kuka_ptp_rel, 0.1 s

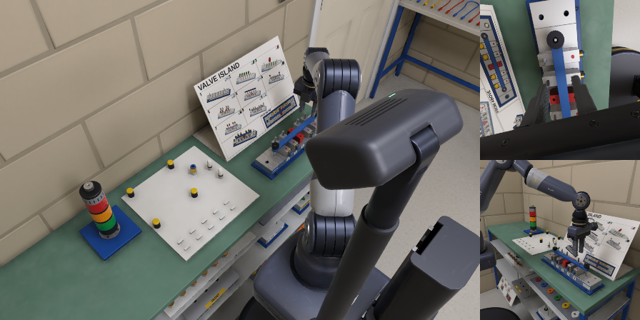R joints 47 49 63 -1 67 33, 440 -412 936, 0 -1 -100, -98 -18 0, 34. Torso joints 498. Base. Camera -132 506 1904, 46 -46 -76, -71 -71 0

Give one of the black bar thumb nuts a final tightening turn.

PTP_REL {A1 -0.56, A2 -0.87, A3 1.54, A4 0.06, A5 -0.55, A6 -8.51}
